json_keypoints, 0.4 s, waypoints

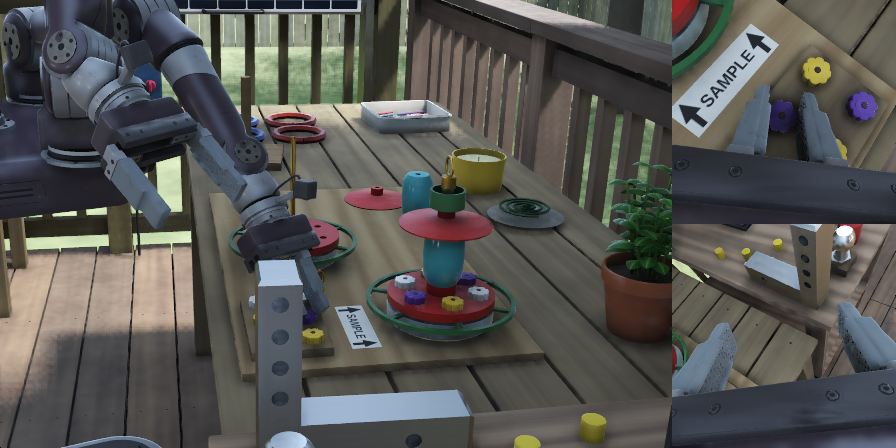R 94 -591 261, 35 -76 -55, -92 -40 -3, 94. L 282 -459 45, 17 -67 -72, -97 -24 0, 27. Camera -167 -1448 557, 42 84 -34, 90 -43 2
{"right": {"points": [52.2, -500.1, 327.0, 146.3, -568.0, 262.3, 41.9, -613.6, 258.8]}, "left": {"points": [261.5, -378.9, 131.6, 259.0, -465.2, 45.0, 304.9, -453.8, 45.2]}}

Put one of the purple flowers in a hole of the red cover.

{"right": {"points": [52.3, -500.1, 326.9, 146.3, -568.1, 262.2, 41.9, -613.6, 258.7]}, "left": {"points": [262.2, -375.7, 155.7, 265.3, -460.5, 69.0, 299.8, -451.9, 69.1]}}
